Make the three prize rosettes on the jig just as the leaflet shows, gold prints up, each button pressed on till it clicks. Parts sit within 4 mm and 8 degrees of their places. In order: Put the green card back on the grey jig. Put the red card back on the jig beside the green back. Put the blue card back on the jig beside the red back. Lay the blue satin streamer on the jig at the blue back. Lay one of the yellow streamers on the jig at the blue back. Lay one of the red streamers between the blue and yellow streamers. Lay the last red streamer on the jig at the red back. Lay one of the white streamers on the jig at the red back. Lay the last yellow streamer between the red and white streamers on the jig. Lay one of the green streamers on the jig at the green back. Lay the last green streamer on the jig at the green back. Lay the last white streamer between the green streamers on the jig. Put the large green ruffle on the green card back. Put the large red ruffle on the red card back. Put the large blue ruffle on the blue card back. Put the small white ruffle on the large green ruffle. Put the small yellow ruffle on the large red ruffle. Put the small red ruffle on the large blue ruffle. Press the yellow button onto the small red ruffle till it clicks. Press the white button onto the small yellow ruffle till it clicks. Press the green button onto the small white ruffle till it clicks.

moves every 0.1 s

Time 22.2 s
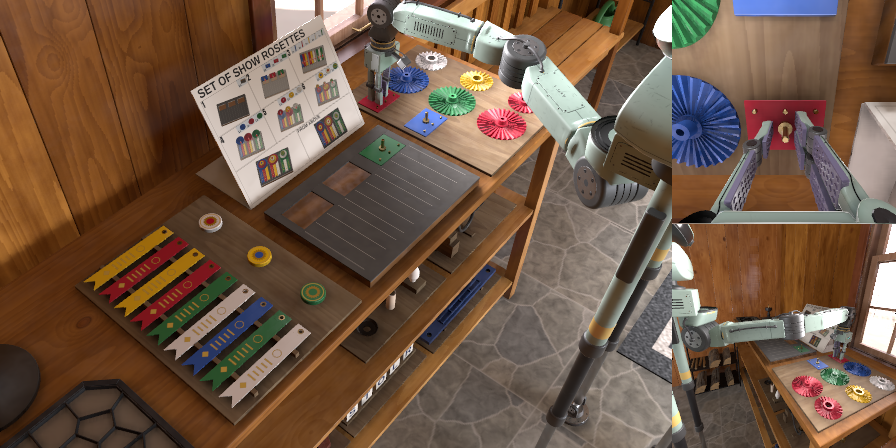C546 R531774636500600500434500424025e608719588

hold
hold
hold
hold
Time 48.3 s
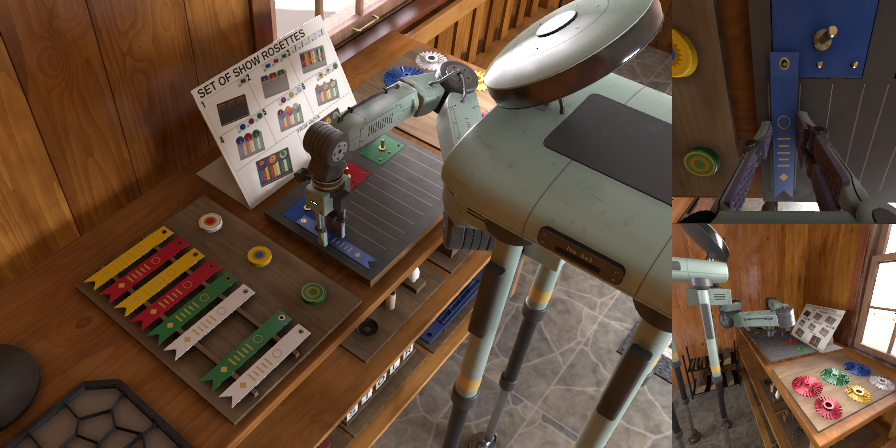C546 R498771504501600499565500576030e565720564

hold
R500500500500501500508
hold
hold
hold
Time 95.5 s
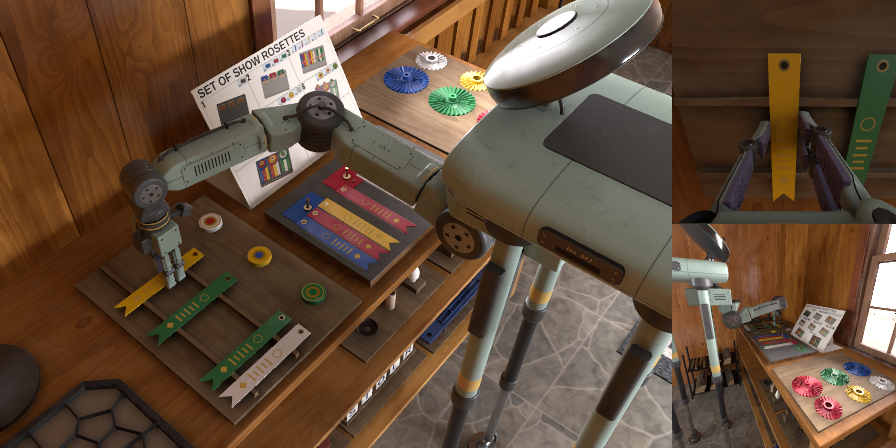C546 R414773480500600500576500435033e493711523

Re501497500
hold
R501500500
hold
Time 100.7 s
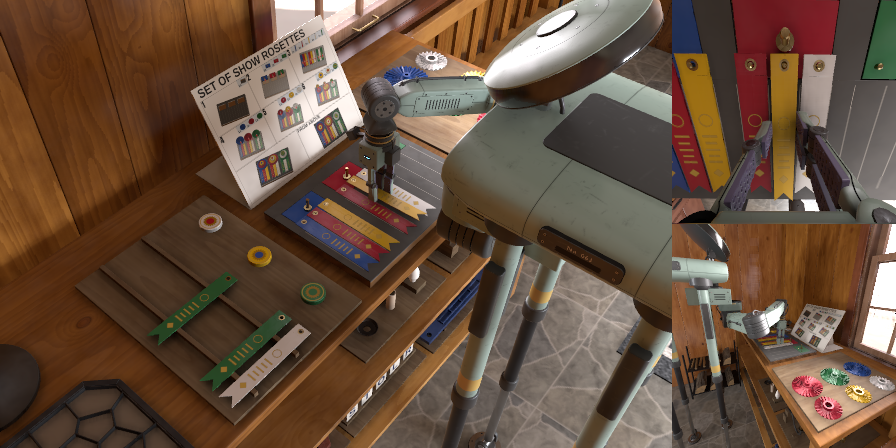C546 R526771538503600497565500576029e613721551

R500500500500500500509
hold
hold
hold
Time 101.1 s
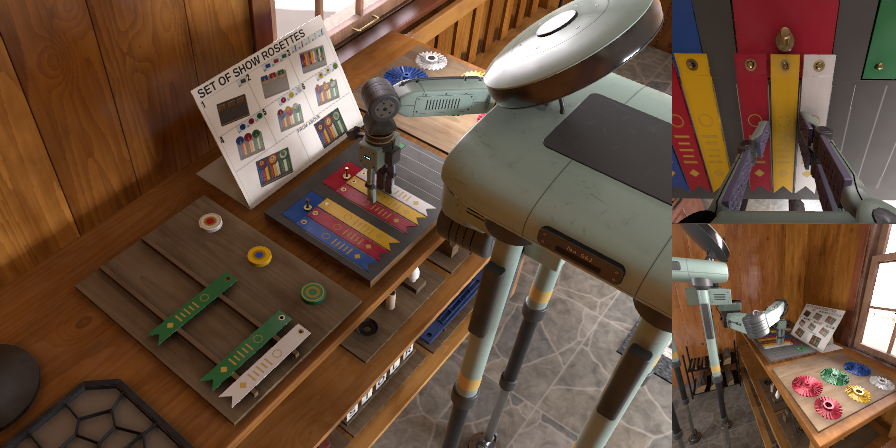C546 R526771538503600497565500576038e613721551

hold
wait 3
R499485500
R496470497500502500500e495480500
R486464488501507500500
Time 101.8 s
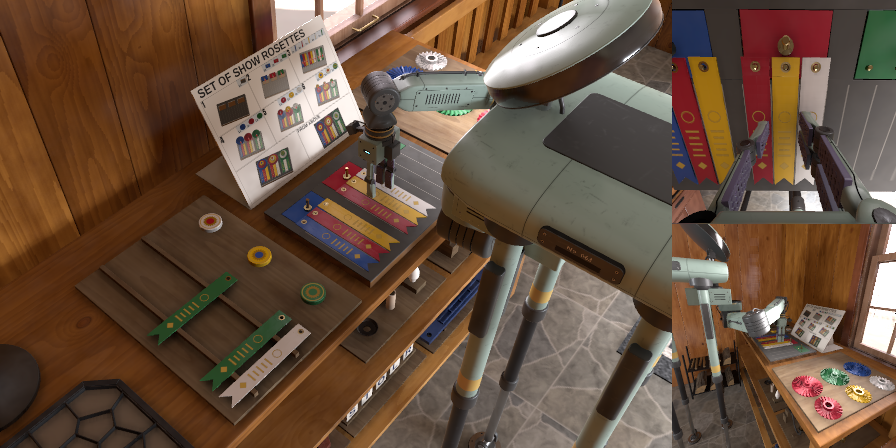C546 R525765538503600497566500575038e612718551

R474471478500513500500
R464482471500517500500e459468512
R460493468500520500500e454467510
R460500467500520500500e451470507
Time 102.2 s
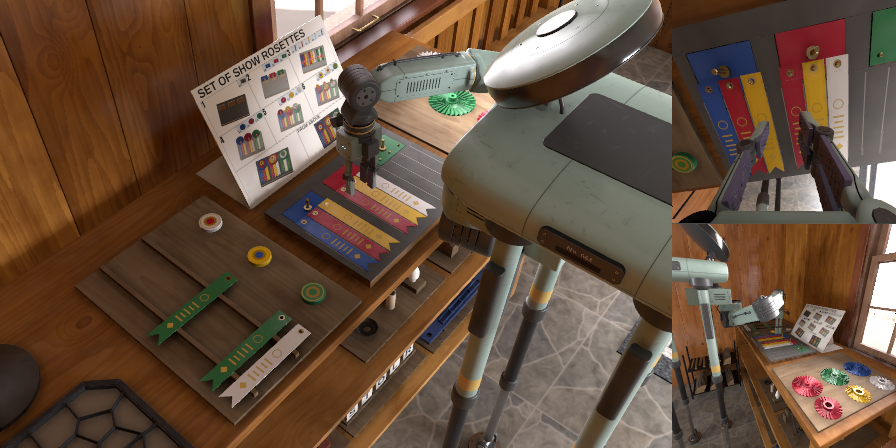C546 R512756527502600498581499559038e597704555

R459501467500520501500e447484509
R458500466500520501500e443493510
R459500466500520501500e441501509
R459500466500521501500e439501504
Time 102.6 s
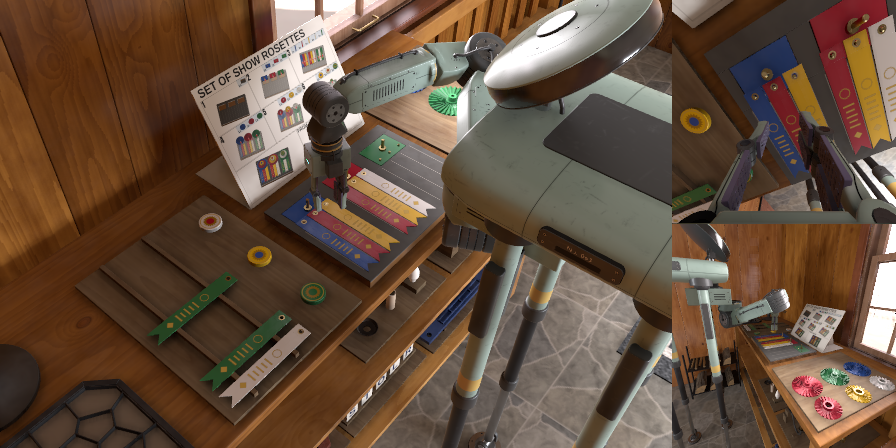C546 R495756513501600498594499534038e573700559

R459501466500521501500e439503500
R459501467500520501500e440502495
R458500466500520501500e439506492
R459500467501520500500e442506489
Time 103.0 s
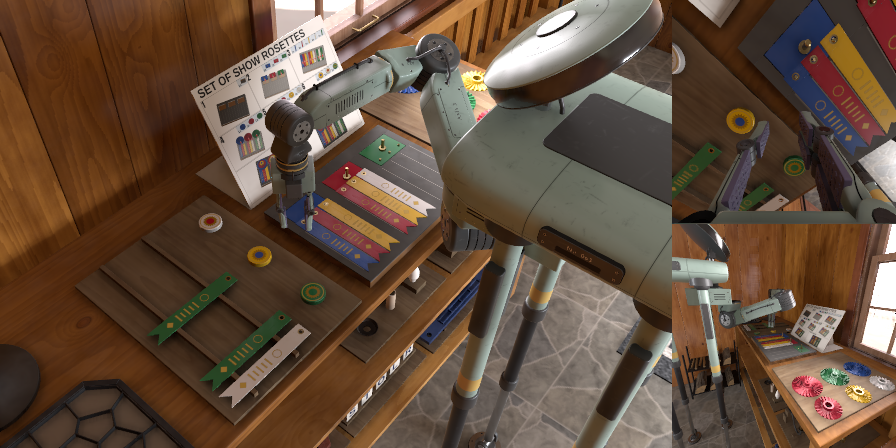C546 R478757499500600498600500505038e548701557

R459500467501520500500e446499483
R459500467501521501500e448501480
R459500466500521501500e449505478
R459501467500520501500
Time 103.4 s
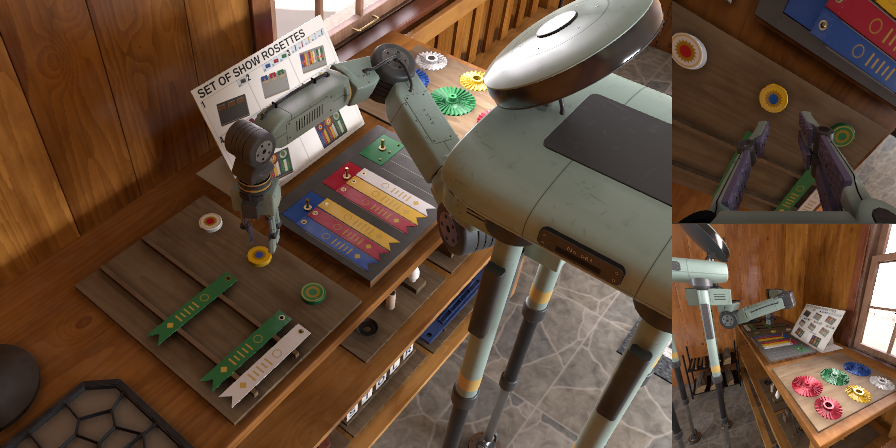C546 R461757485500600499597499476038e525702549

R459500467500520500500
R458500466501521500500
R459501468501520501500e463494465
R460508469500519501500e466497465
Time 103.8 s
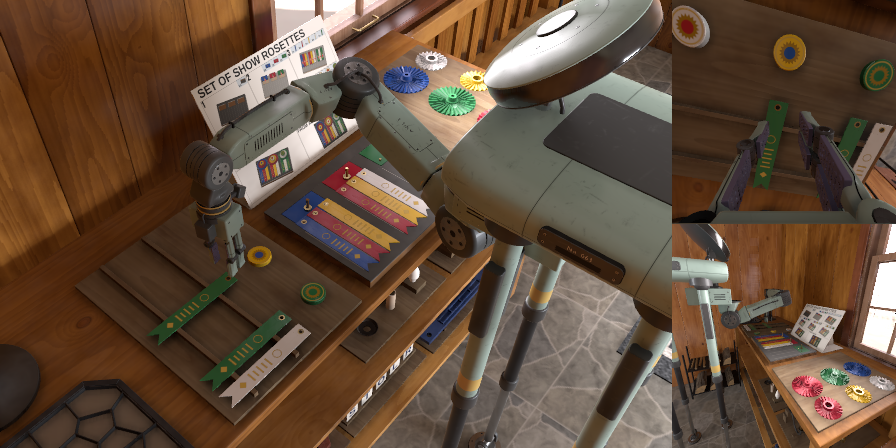C546 R444757472501600500586499450038e508700536

R464516472500518501500
R476524480500512501500
R488527491500506501500
R497518499
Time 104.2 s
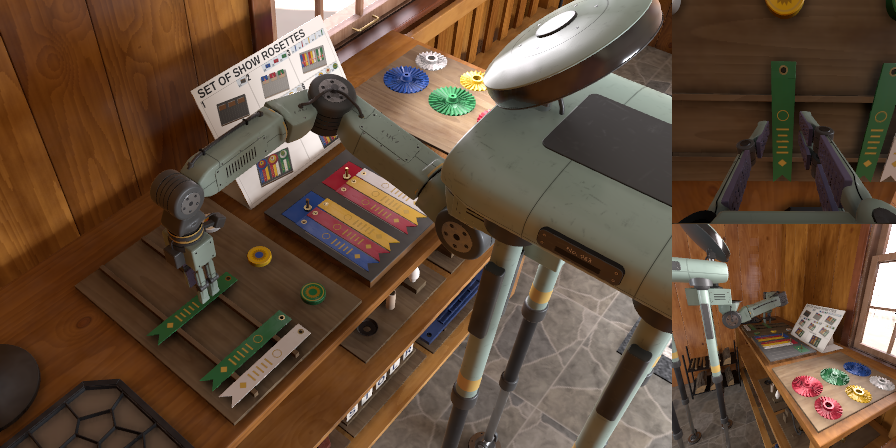C546 R434765463501600500576500435038e498704527

hold
R500501500
hold
hold
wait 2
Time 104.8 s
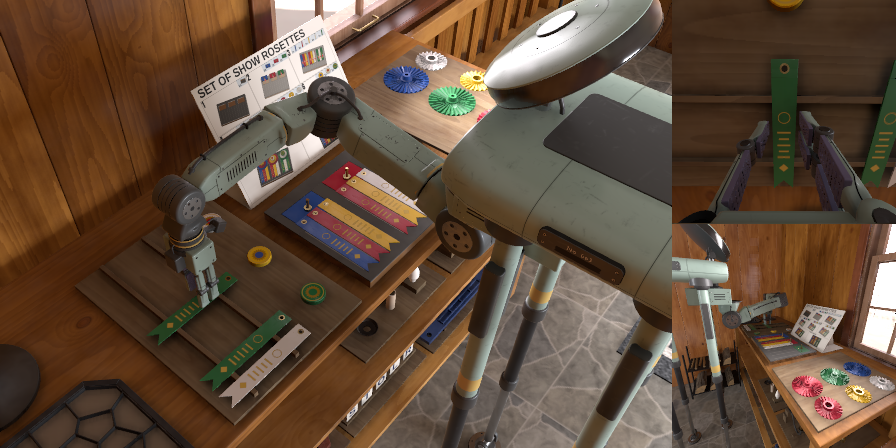C546 R434767463500600500576500435038e498705527

R499506499
R498513498e498503499
R499516499
R500513499
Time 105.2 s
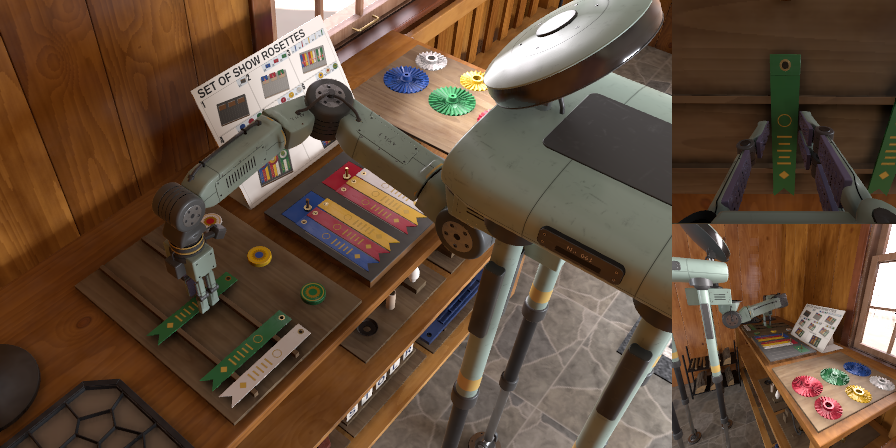C546 R433772463500600500576500435038e497706527

R500507500
hold
hold
R500500500500501500497
hold
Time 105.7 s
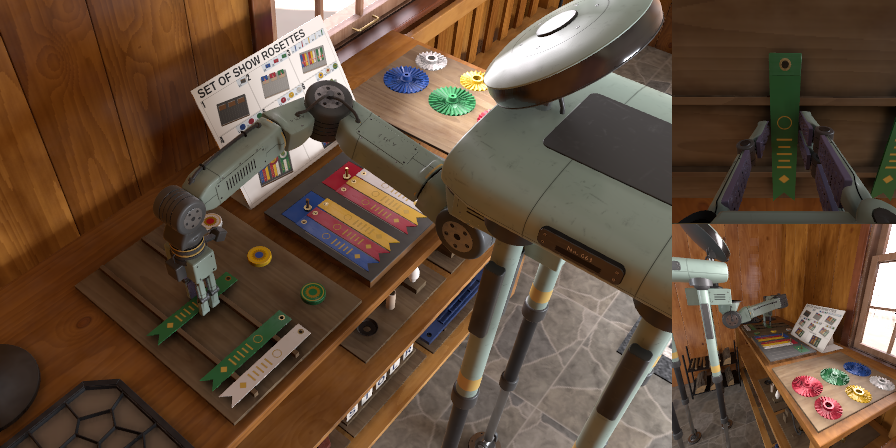C546 R433773463500600500576500435038e497707527

R501500500500500500500
hold
R500500501500500500494
R500500501
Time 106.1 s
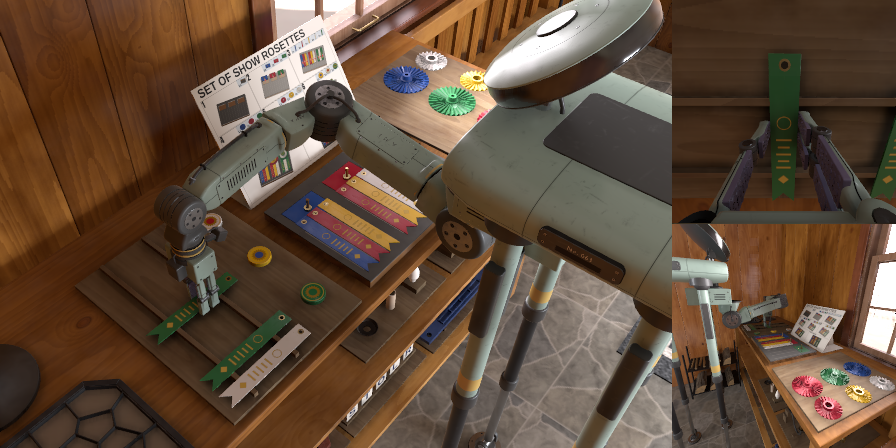C546 R433773463500600500576500435034e497707527

hold
hold
hold
R501500501
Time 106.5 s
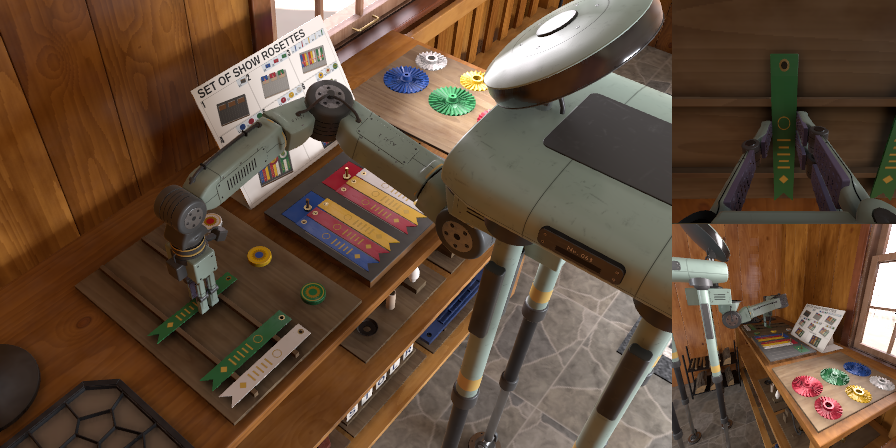C546 R433773463500600500576500434029e497707527

hold
hold
hold
R500486500
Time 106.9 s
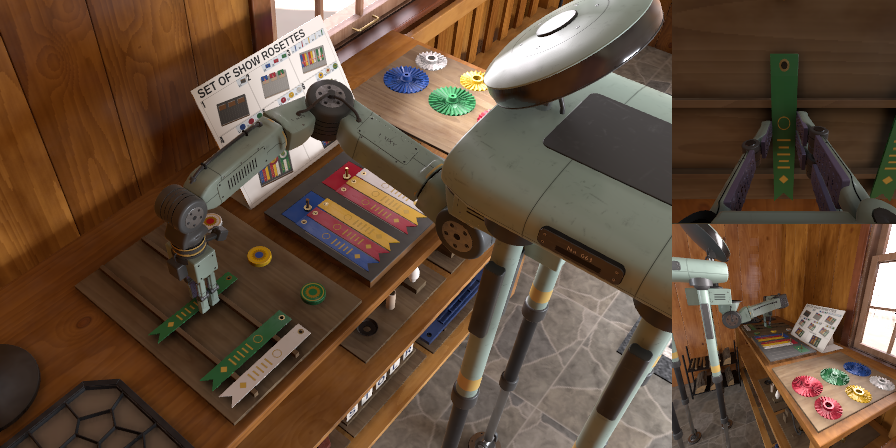C546 R434773463500600500576500434029e497707527

R502471502500499500500e505485499
R510461509500496500500e513480506
R519462517500492500500e521482515
R530474527500487500500e530489527
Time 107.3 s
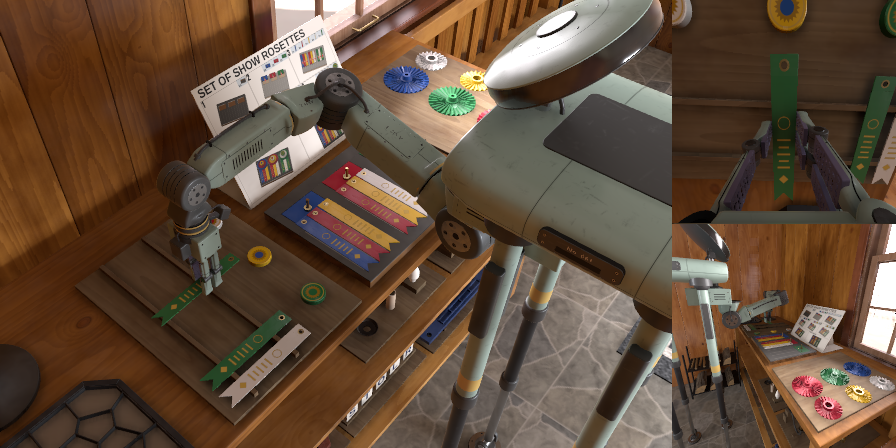C546 R437759467500600500579500439029e502700530

R538489533500484500500e536496534
R542498537500483500500e541502537
R543501537500482500500e544505536
R543501536500482499500e544508533
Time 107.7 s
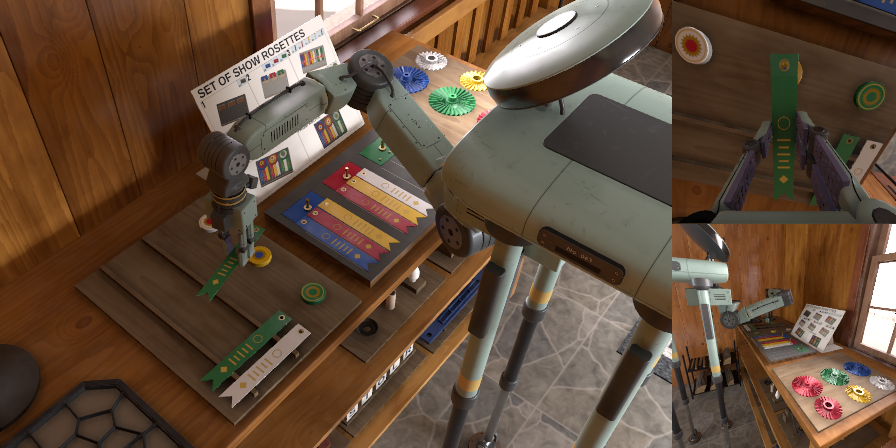C546 R454756481499600500591501459029e519700545

R543501536500482499500e546510530
R542501537500482499500e549512528
R542501537500482499500e551515526
R543500538500482499500e552516522
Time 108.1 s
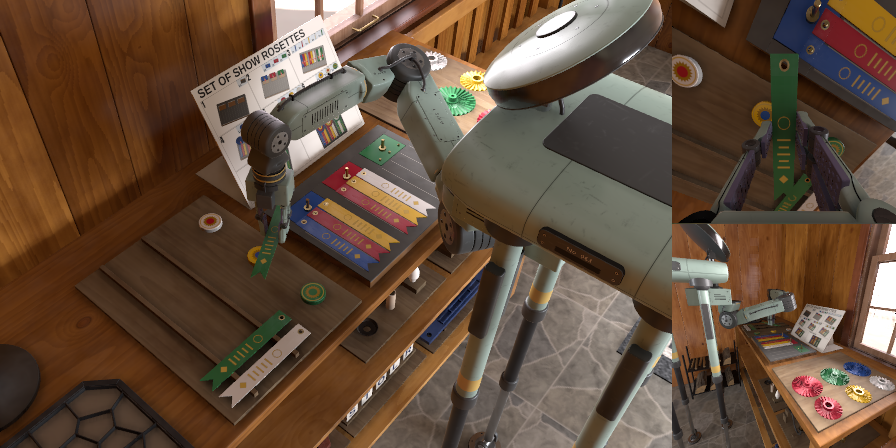C546 R471756496499600500599501484029e539705556

R543501537500482499500e554516518
R543501537500482499500e556519515
R543501537500482499500e558519511
R544500537500482499500e563506503
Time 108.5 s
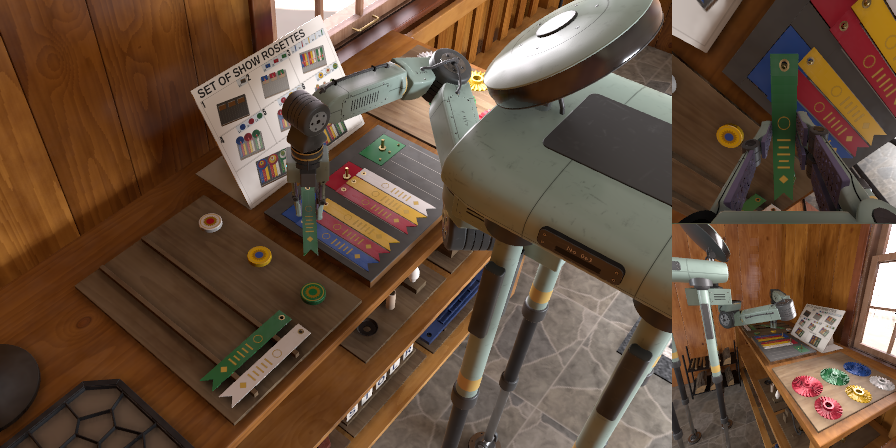C546 R489757511499600499600501509029e563712563

R542500536500482499500e565501498
R543500537500482499500e566496491
R542501537500483499500e564495486
R543500537500483499500e562498482
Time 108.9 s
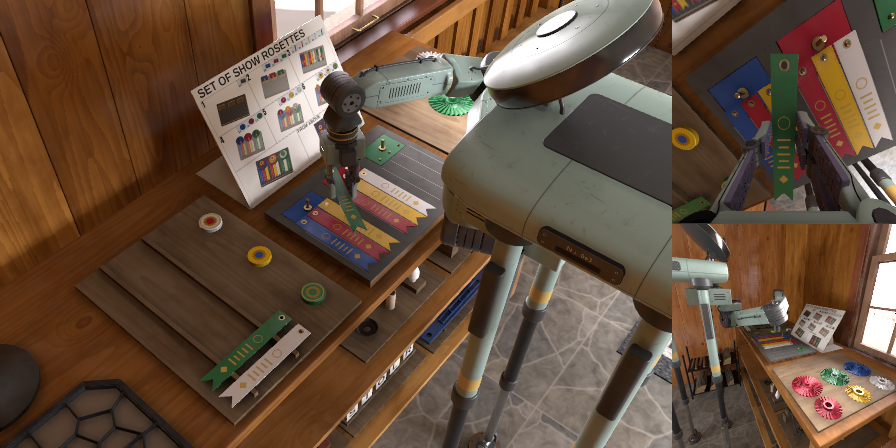C546 R507757526500600499594500533029e590712559

R543500537500482499500e559501479
R542500536500482500500e554498474
R542500537500482500500e551493470
R542500536500482499500e544498472
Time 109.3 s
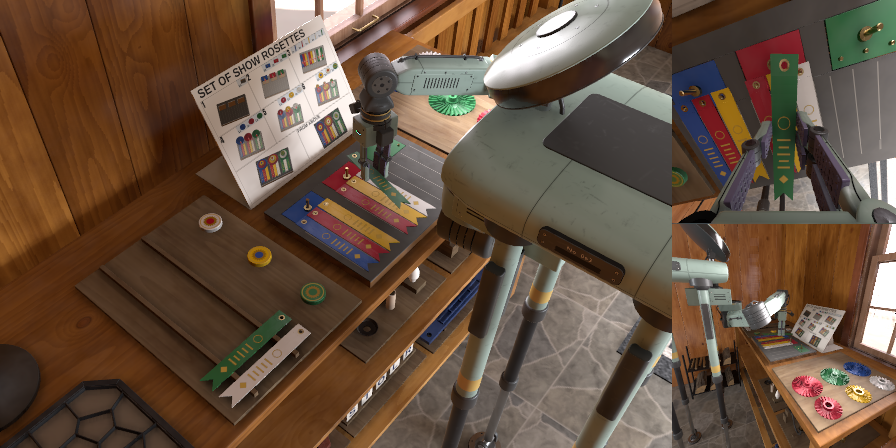C546 R524757541500600498583501556029e613711549

R542502537500482499500e540498471
R539512535500484499500e534506475
R533522528501486500500e526517481
R522529519501490500500e516523490
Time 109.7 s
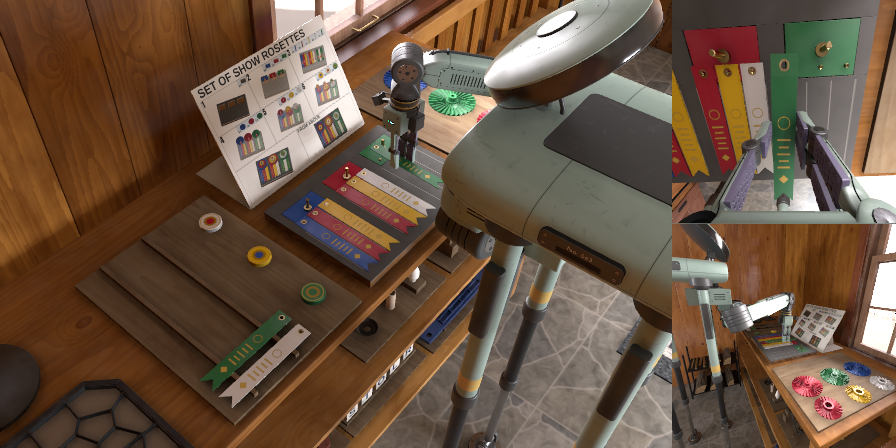C546 R541761555501600498568501573029e628715539

R509527508e506517497
R501517502
R500507500
hold
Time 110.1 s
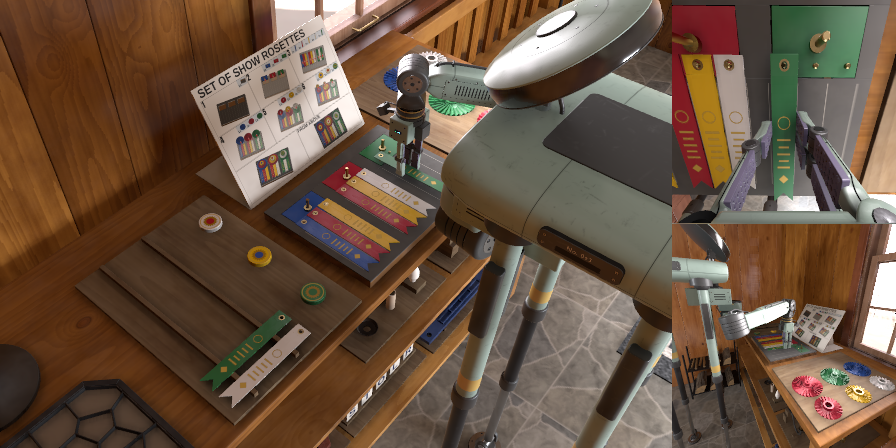C546 R543769557501600499565500576029e630720538

hold
hold
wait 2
R499503500
R499506501
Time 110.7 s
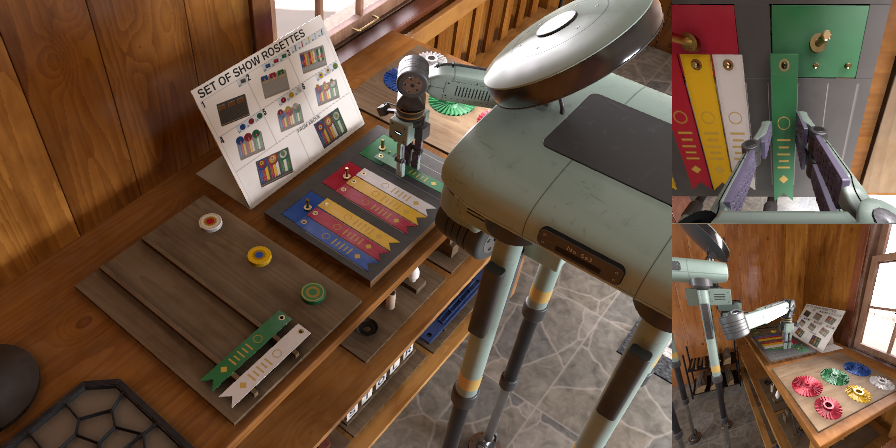C546 R543769557501600499565500576029e630720538

R499507500
R500505500
R500503500
hold
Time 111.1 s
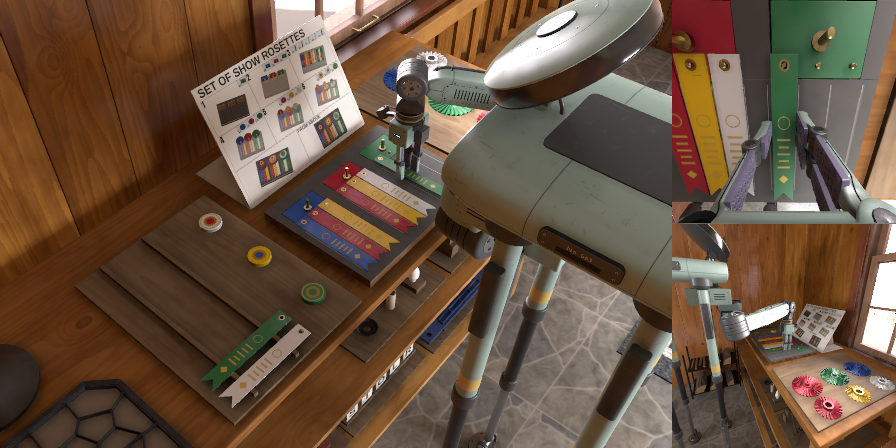C546 R543771557501600499565500576029e630721538

hold
hold
R500500500500500500509
hold
hold
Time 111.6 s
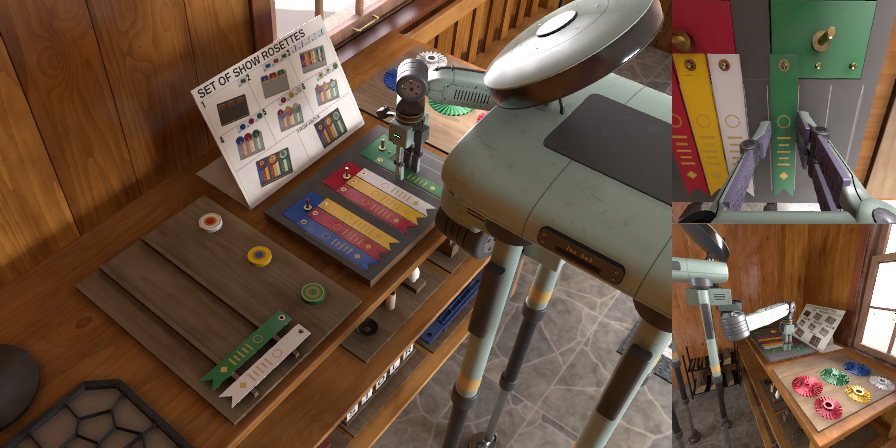C546 R543771557501600499565500576036e630721538

hold
hold
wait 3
R499485499
R497470496500501500500e496481500
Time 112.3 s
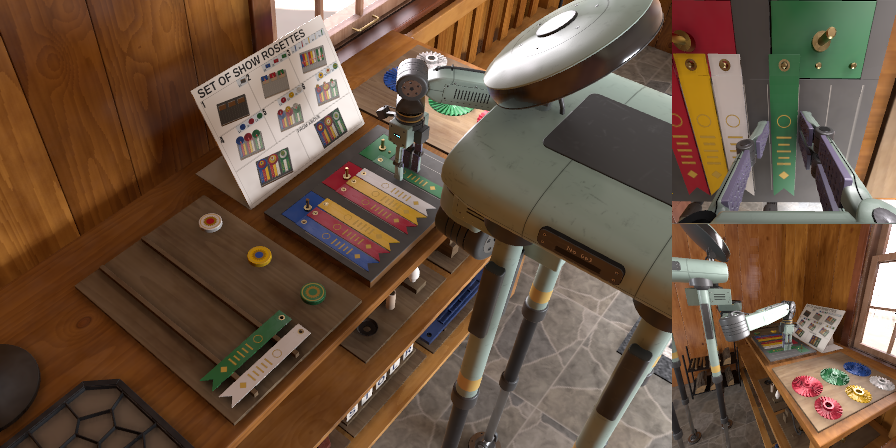C546 R543770557501600499565500576038e630721538

R489462484500506500500
R480468470500511500500
R473481460500515500500e480472509
R469493453499518500500e475469510
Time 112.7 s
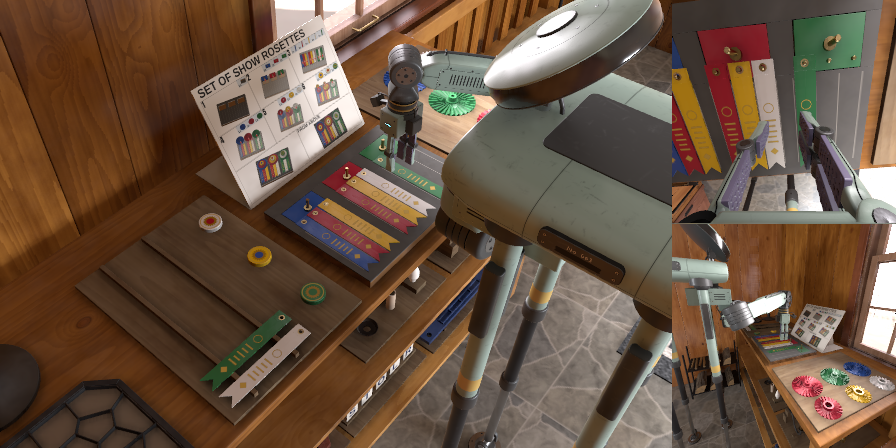C546 R536757547501600499575500566038e624709540

R467499450499519500500e470470512
R467500450500519500500
R467501450500519500500e458484521
R467501451499519501500e451496526
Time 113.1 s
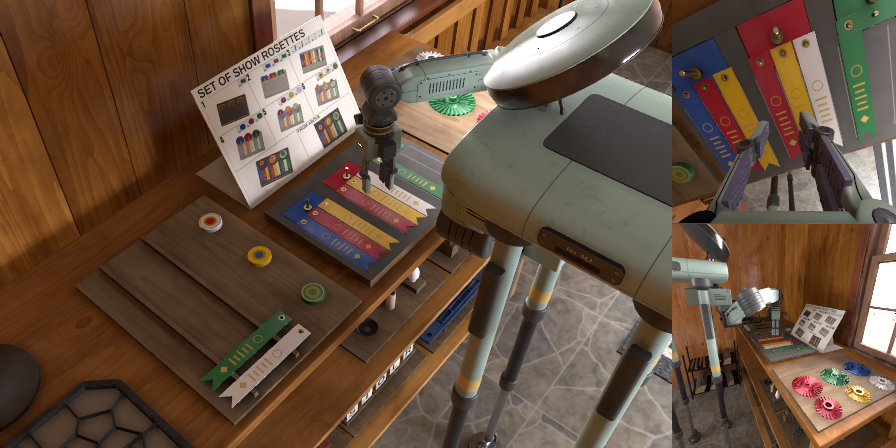C546 R522756526501600500590499544038e610698546

R467501451499518501500e443504529
R466500449499519501500e436502526
R467500451499519500500e430501520
R467500451499519500500e425502515
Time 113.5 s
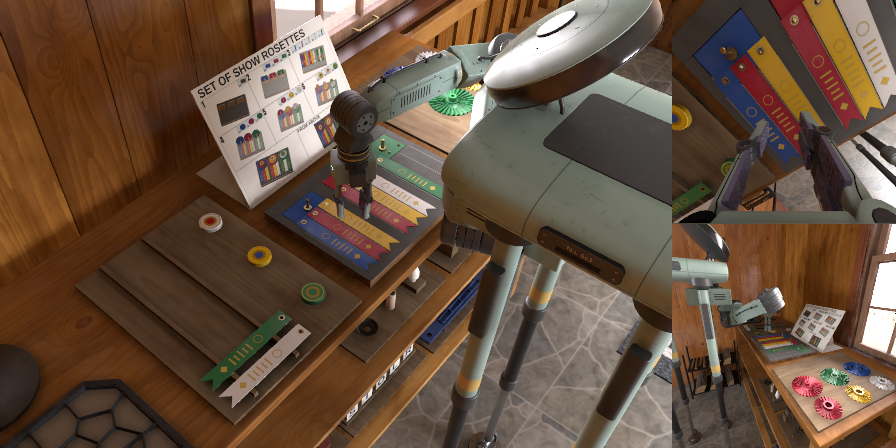C546 R508756506501600499598500519038e584698556

R467501452500518500500e423502508
R466500450500519501500e419506501
R466500450500519501500e420505493
R467500451499519501500e425505486
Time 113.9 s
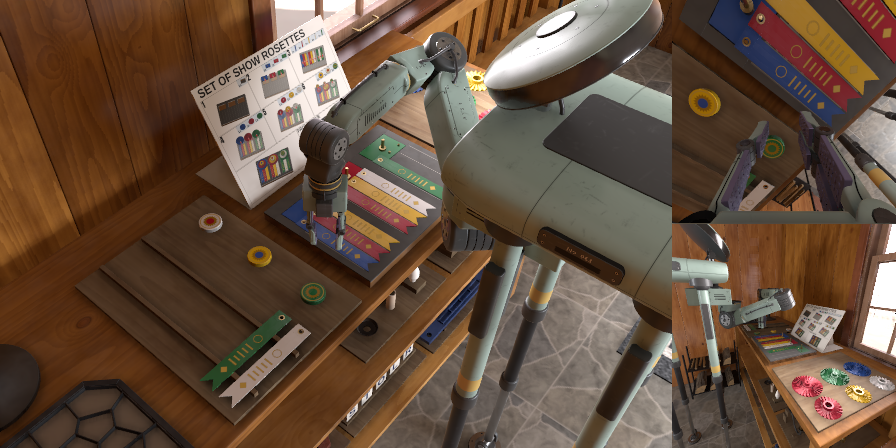C546 R495756486500600500600500492038e550699557

R467500452500519500500e427506480
R467501451500519500500e432504474
R467501451500519501500e437504469
R467500451500519501500e442504465
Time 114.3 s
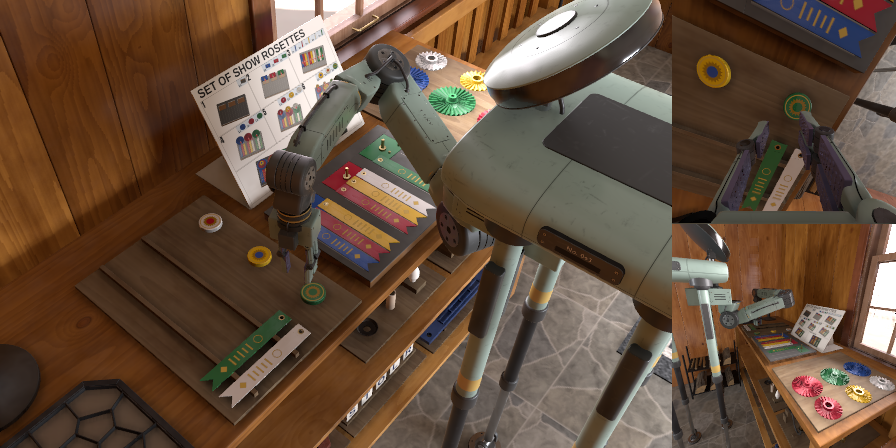C546 R481757466500600500594500466038e521700546

R467500452500518500500e450498461
R466501451499519500500e454501459
R469508454500518501500e458510461
R472516458500516501500
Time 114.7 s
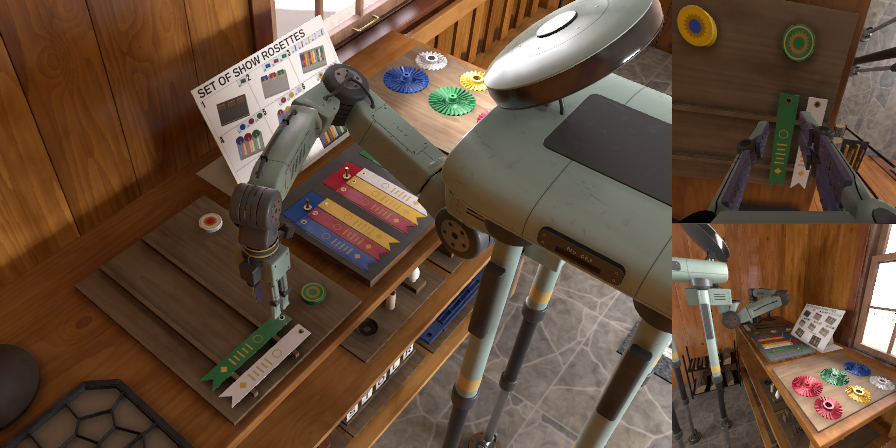C546 R468758446501600500582499443038e501702530

R480525472500511501500
R490526487499506501500
R497518498
hold
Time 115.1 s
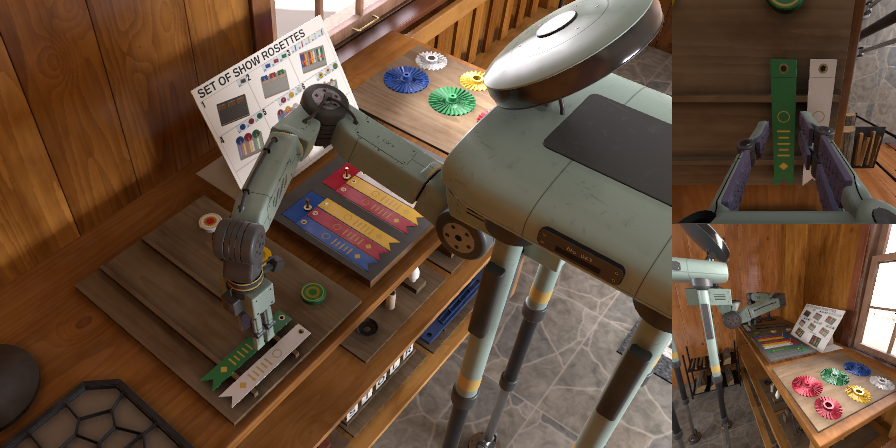C546 R462767438501600500575500434038e494706523

hold
hold
hold
hold
hold
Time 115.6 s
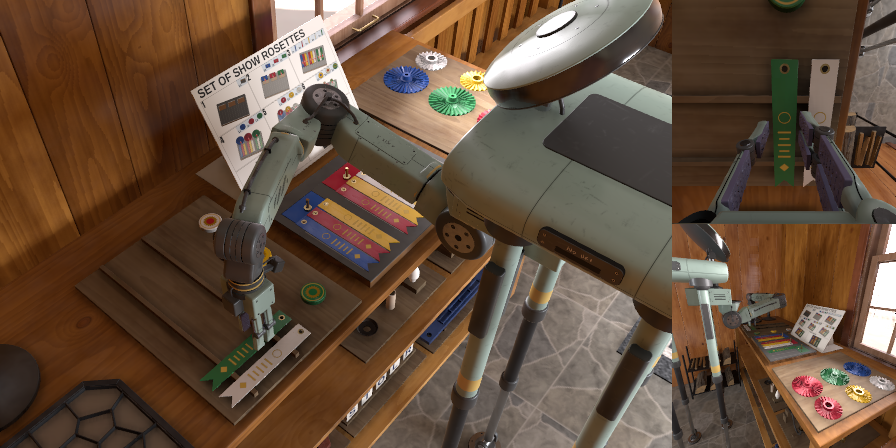C546 R462767438500600500576500435038e494707523

R499507499
R498514498
R499516498e497505498
R500513499500500500496e499502500
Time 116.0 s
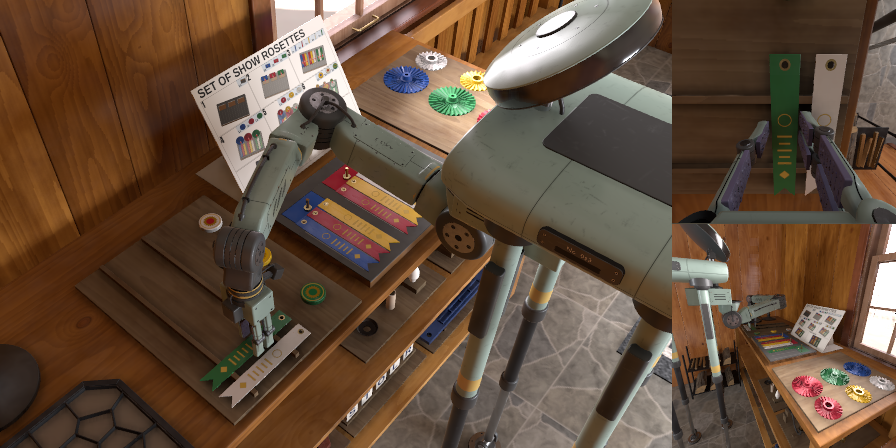C546 R462772438500600500576500435038e493709523

hold
R500502500
hold
R500500501500500500495
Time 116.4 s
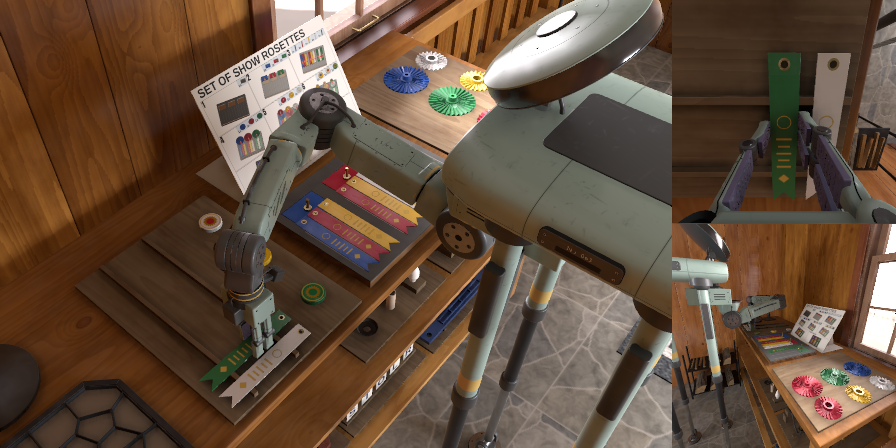C546 R462773438500600500576500435034e493709523

R501500501
R501500501500500500494
hold
R500501500500500500490
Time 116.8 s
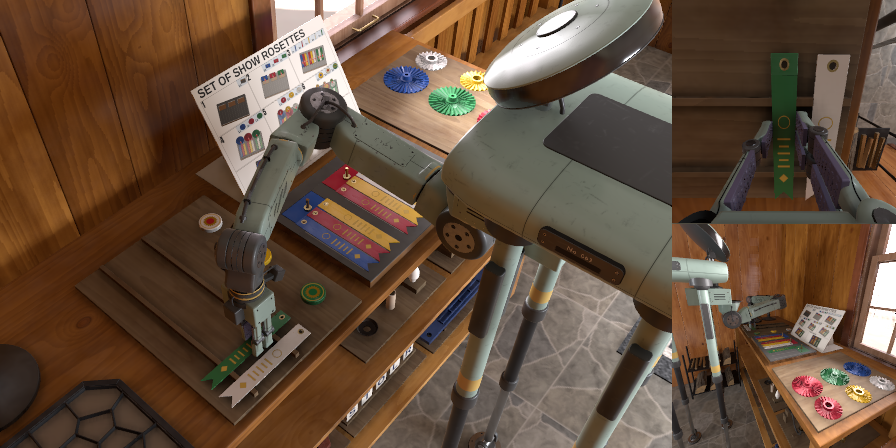C546 R462773438500600500576500435028e494709523

R500501501500500500505
hold
hold
hold
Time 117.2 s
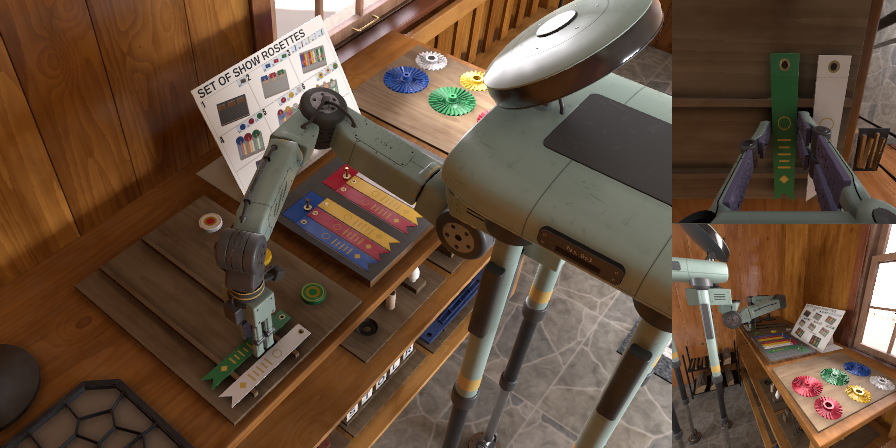C546 R462773438500600500576500435034e494709523

R501500500500500500496
hold
hold
hold
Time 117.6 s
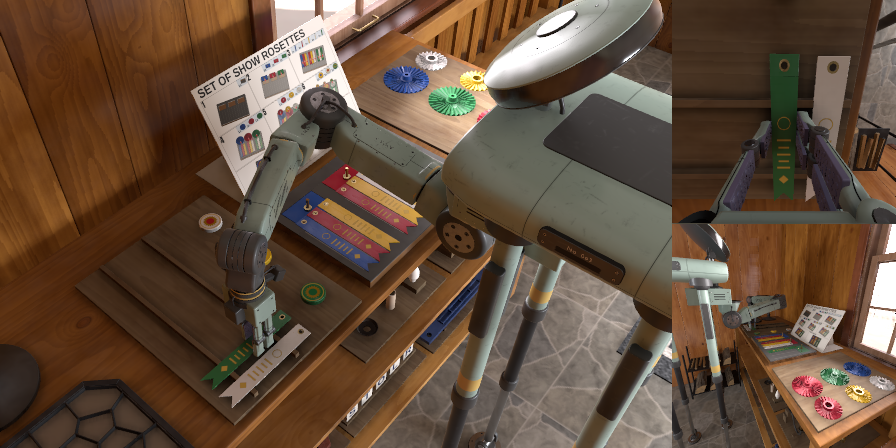C546 R462773438500600500576500435030e494709523

hold
R500485500
R501469502500499500500
R508460512500496500500
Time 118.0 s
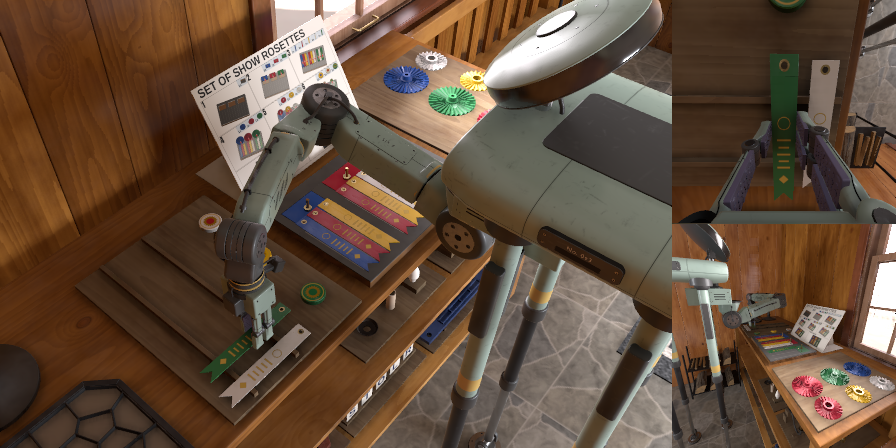C546 R463765439500600500576500435030e495707523

R516462524500492500500e521484520
R524476536500488500500e529492531
R530489544500485500500e536502540
R533499547500484500500
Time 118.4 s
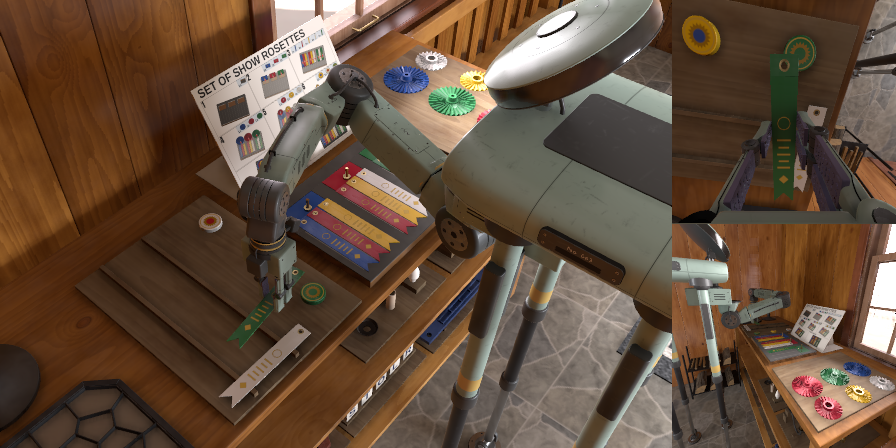C546 R473756454499600499586500450030e506704535

R534500549500483500500
R534501549501483499500
R533501547501484499500e548518535
R534501549500483499500e559511533
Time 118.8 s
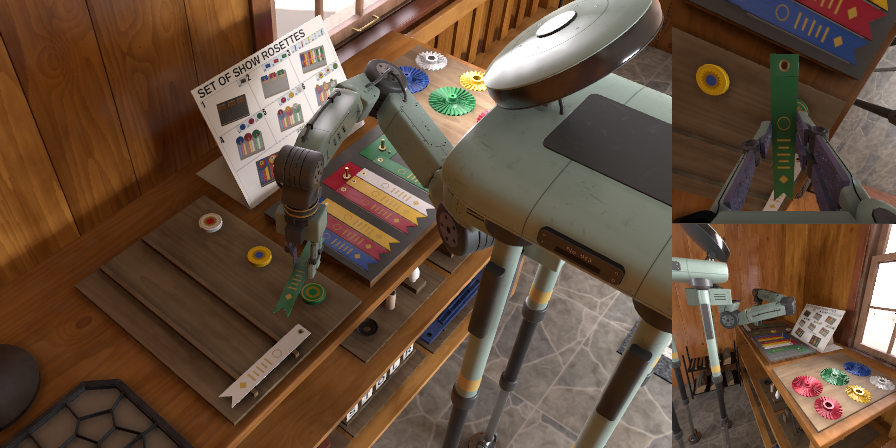C546 R487756473499600499596501471030e524711552

R534501549500483499500e566505529
R534501549500483499500e572502523
R533500547501484500500e575503518
R534500548501484500500e578502510
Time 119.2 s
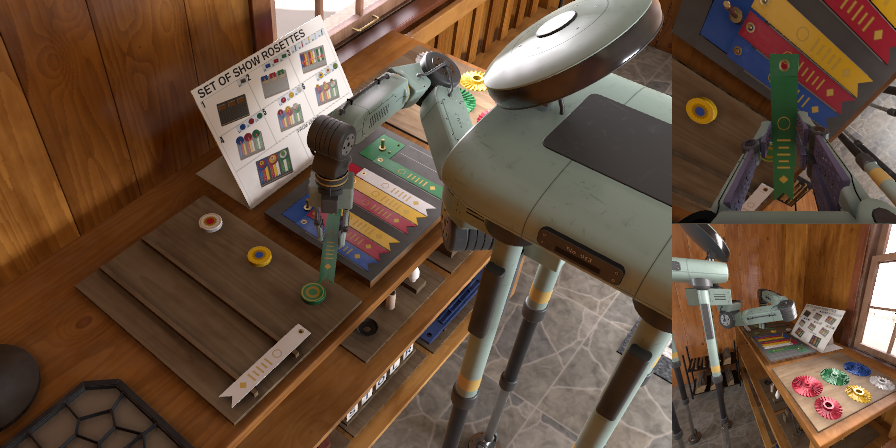C546 R501756493499600499600501494030e554713562

R534500549500484499500e581501503
R533501549500483499500e583496494
R533500548500483499500e579498488
R533500548501484500500e573497480
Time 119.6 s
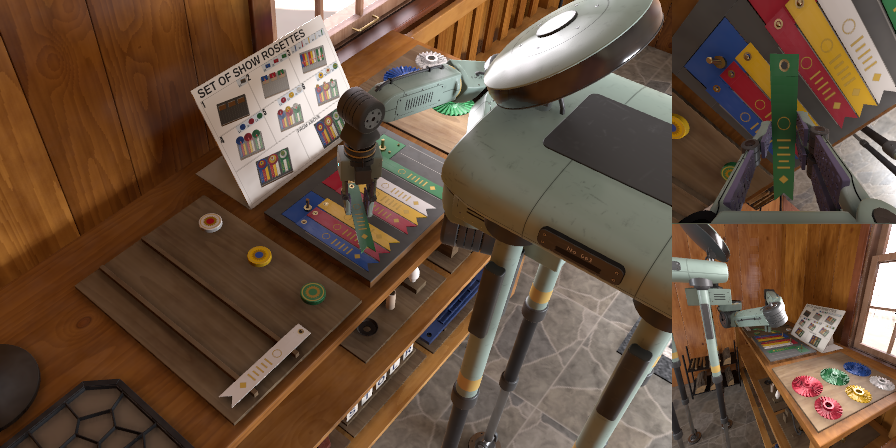C546 R515757513500600498598500518030e587714560

R533500547501484500500e569497475
R534500549501483500500e564496470
R533500548500483499500e553499471
R533500549500484499500e546498470
